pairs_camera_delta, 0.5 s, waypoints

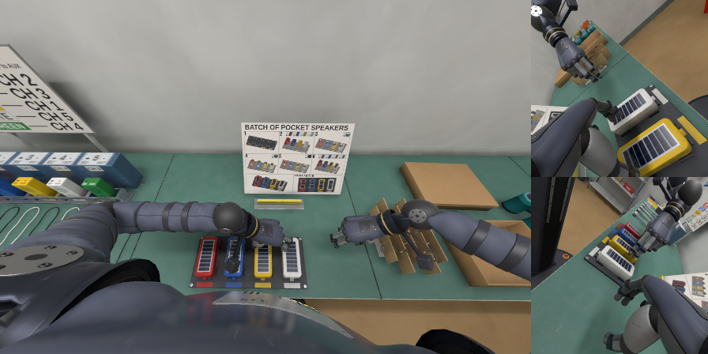R 265 215 575, -1 58 82, -100 -1 0, 52, tips 15 13 124, 24 80 126, 6 80 126, -10 40 66, -21 39 60. L 15 224 574, 0 58 81, -100 -2 1, 83, tips 15 3 124, 24 -96 125, 6 -96 125, -10 -41 62, -22 -40 56. Base. Camera 681, 0 -58 -81

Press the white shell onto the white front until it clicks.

R: position x=+0 y=+0 z=+0 grip=-1 thumb thumb_x=+0 thumb_y=+0 thumb_z=+0 index index_x=+0 index_y=+1 index_z=+0 middle middle_x=+0 middle_y=+0 middle_z=+0 ring ring_x=+0 ring_y=+0 ring_z=+0 little little_x=+1 little_y=+0 little_z=-1 | L: position x=-116 y=-41 z=+5 rotation rx=-0.1 ry=-0.1 rz=+0.1 grip=-1 thumb thumb_x=+0 thumb_y=+0 thumb_z=+0 index index_x=+0 index_y=+0 index_z=+0 middle middle_x=+0 middle_y=+0 middle_z=+0 ring ring_x=+0 ring_y=+0 ring_z=+3 little little_x=+0 little_y=+0 little_z=+3
